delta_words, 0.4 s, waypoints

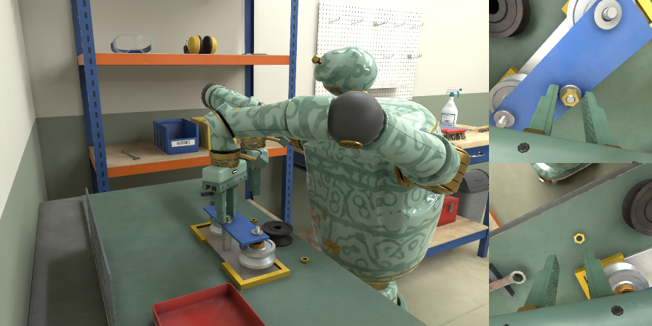R 26 331 958, 1 100 0, 27 0 -96, 29. L -43 330 775, 0 100 -1, -52 0 -86, 29. Base. Camera 446, 0 26 97, 100 0 0

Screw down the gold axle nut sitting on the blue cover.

R right 0 L up 1 ccw 57
